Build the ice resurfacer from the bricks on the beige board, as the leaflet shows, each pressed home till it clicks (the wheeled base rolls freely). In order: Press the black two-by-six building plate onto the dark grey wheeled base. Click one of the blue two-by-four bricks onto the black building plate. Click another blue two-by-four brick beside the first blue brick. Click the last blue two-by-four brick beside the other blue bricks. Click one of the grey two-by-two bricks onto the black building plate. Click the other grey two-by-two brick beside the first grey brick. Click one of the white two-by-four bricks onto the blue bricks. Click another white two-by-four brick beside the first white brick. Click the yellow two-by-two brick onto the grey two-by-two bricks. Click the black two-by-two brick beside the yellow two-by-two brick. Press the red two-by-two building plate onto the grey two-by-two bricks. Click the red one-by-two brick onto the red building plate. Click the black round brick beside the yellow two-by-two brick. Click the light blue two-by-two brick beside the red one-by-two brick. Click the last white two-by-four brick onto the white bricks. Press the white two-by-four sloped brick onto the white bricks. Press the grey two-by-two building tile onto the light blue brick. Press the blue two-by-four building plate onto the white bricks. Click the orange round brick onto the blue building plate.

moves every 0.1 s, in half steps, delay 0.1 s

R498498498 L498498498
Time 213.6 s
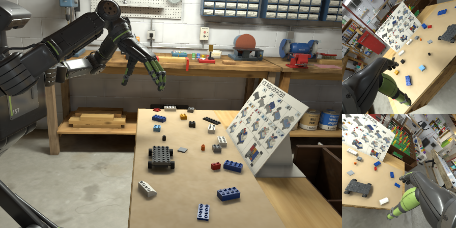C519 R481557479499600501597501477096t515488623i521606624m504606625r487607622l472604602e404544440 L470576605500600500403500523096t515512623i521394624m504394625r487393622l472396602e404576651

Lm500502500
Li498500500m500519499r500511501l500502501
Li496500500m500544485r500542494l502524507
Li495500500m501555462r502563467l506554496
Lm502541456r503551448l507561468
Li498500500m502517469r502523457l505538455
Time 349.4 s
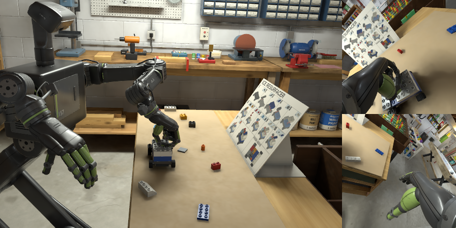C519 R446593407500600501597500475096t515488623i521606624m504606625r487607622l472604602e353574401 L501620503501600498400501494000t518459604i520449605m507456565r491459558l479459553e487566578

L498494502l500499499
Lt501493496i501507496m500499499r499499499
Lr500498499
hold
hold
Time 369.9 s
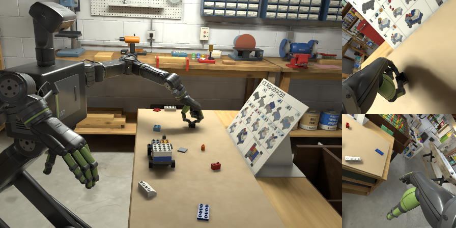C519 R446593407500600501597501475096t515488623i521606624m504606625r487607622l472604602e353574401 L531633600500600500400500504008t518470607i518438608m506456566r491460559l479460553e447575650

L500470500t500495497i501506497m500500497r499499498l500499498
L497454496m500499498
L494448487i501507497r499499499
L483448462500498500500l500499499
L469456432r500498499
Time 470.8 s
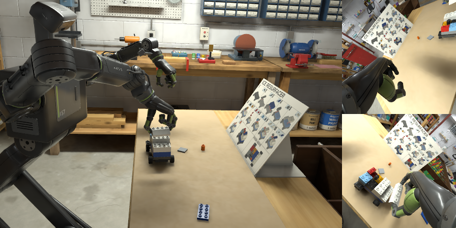C519 R495604504500600500595500532039t515509617i515582615m506545563r490543556l478542551e433532432 L498593611500600500413500549012t517472607i517434608m507456574r490460566l478461559e418575660

R499518510500514500500
R499514504500508500500
hold
hold
hold
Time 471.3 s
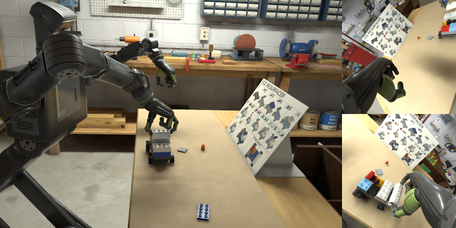C519 R496608507500600500598500518039t515509617i515582615m506545563r490543556l478542551e437531438 L498593611500600500413500549012t517472607i517434608m507456574r490460566l478461559e418576660

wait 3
Rt503524496
hold
hold
R502500500492502497500
R506502501483504496500
R504504503486504498500
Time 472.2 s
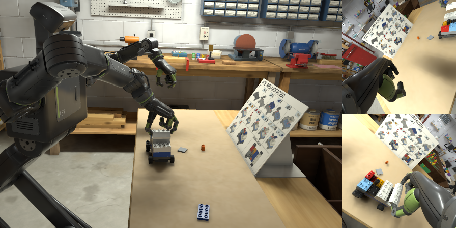C519 R496608507501600498598499518039t516509617i515582615m506545563r490543556l478542551e437531439 L498593611500600500413500549012t517472607i517434608m507456574r490460566l478461559e418576660

R500508502
R498516498
R497522496
R498522498
R498520500
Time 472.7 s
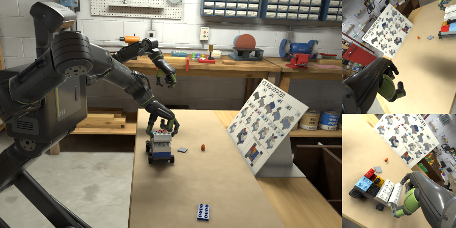C519 R497612507502600491599500516039t516509617i515582615m506545563r490543556l478542551e440531443 L498594611500600500413500549012t517472607i517434608m507456574r490460566l478461559e418576660

R498514502
R496510503
R498508500e503498506
R498506498
hold
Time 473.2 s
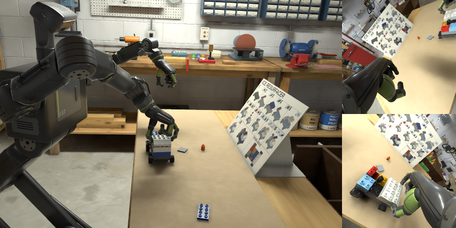C519 R497616508502600492599500516039t516509617i515581615m506545563r490543556l478542551e442533444 L498593611500600500413500549012t517472607i517434608m507456574r490460566l478461559e418576660

R500504498
hold
hold
hold
R500510498
R500516498
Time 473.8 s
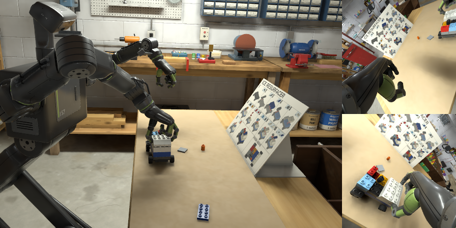C519 R497616508502600492599499516039t516509617i515581615m506545563r490543556l478542551e442533444 L498593611500600500413500549012t517472607i517434608m507456574r490460566l478461559e418576660

R499518496500500500500
R499522496
hold
R499518496t502524497i503481496
R499508494
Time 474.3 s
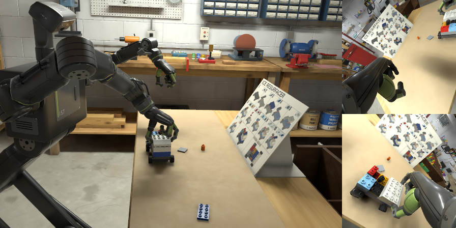C519 R497617508503600492599498516039t515509616i515581615m506545563r490543556l478542551e442534444 L497593611501600500413501549012t517472607i517434608m507456574r490460566l478461559e418575660

R499500494
R499500496
hold
hold
R498500498t501518498i501485497
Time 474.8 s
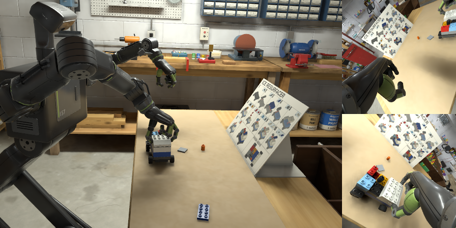C519 R497616508502600492599499516039t515509617i516581615m506545563r490543556l478542551e442533444 L498593611500600500413500549012t517472607i517434608m507456574r490460566l478461559e418576660

R500498498t500506500i500495500
Rt500499502i500501502
R500494498t500497505i501502505
R498484498t500496507i501501508
R498472498i500506509m500499505r500498504l501498502
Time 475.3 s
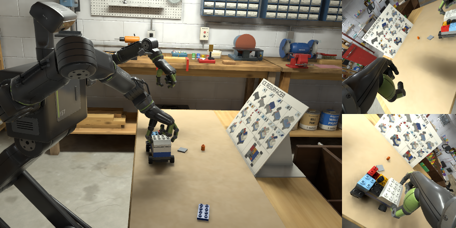C519 R497616507502600491599499516044t515506620i516584619m506545563r490543556l478542551e442533444 L498593611500600500413500549012t517472607i517434608m507456574r490460566l478461559e418576660

R494468497502500500500m500498507r500499503l500499502
R485468494504500501500i499504502m500498507r500498507l501498506e481482490
R462476489508500503500m500500506r500500504l500499503e473482477
R446484487510500503500t501499500m500500504r500500504
R452492488510500503500t500499500m500500503r500500502l500499503
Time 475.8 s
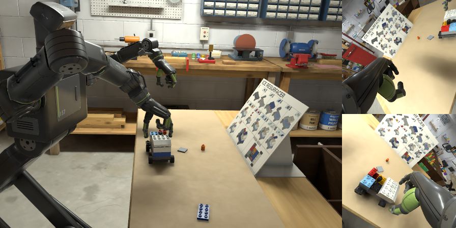C519 R492609506501600496599500516048t515504625i515590626m506543572r490541562l478540556e437529441 L498593611500600500413500549012t517472607i517434608m507456574r490460566l478461559e418575660

R466498490m500500502r500500502l501499503
R483500494504500501500r500500502
R494500499r500499501l500500501
Rr500499501
hold
hold
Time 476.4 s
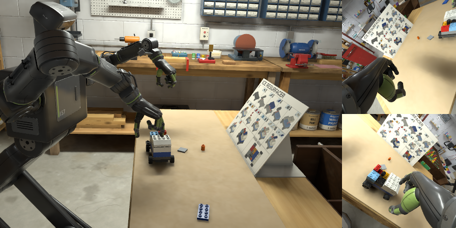C519 R486608505500600500599500516049t515503625i515590626m506543574r490540566l478539559e433529435 L498594611500600500413500549012t517472607i517434608m507456574r490460566l478461559e418575660

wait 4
R499506496
R499512496
R499514496
R498510498
R498512498
